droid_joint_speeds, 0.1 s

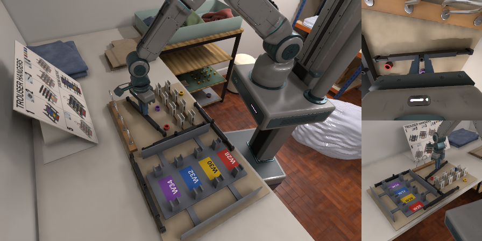R joints 0 48 5 93 -6 39 -23, 619 34 50, 1 0 -100, 51 -86 1, 12. Torso joints 521. Base. Camera 602 630 647, -16 -64 -75, -98 20 4

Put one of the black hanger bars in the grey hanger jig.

[-0.03, -0.26, 0.02, 0.02, 0.02, 0.23, 0.03, 1.00, 0.001, 0.000, 0.000, 0.00]
